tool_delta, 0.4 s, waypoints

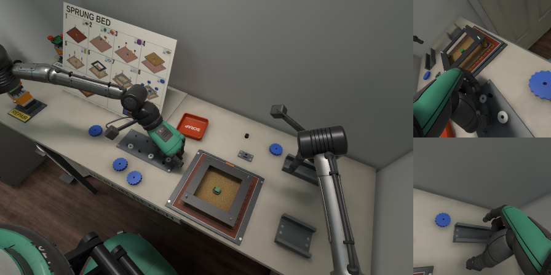R 278 497 275, 0 100 0, 78 0 62, 58, tips 15 -3 124, 15 97 125, 6 44 74, -10 40 66, -22 39 60. L -91 604 319, 0 100 1, -80 -1 60, 14, tips 17 -26 106, 17 -68 108, 6 -43 75, -10 -40 66, -22 -39 59. Base. Camera 603, 3 83 56, 100 -4 0

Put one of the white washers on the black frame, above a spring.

R500500500500500500499t500501500i500500500m500500500r500500500l500500499 L500500500500500500492t501496500i501507500m500500500r500500500l501500500 B500500500
